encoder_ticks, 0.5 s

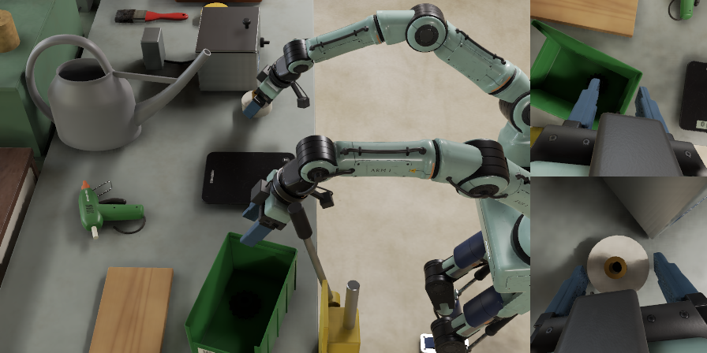R joints -7 40 -11 65 -37 42 44, 598 -287 25, 45 -25 -86, -48 -88 0, 94. L joints -5 31 -8 47 -12 62 -7, 584 285 204, 54 -1 -84, -1 -100 0, 52. Torso joints 296. Camera 499 1141 1262, 4 -68 -73, -100 -4 -2
1972,2507,1920,2787,1632,2527,2548,94,1988,2396,1955,2578,1912,2755,1973,52,296

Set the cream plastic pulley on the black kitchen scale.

1975,2511,1920,2789,1632,2516,2550,54,1988,2396,1955,2578,1912,2755,1973,52,296
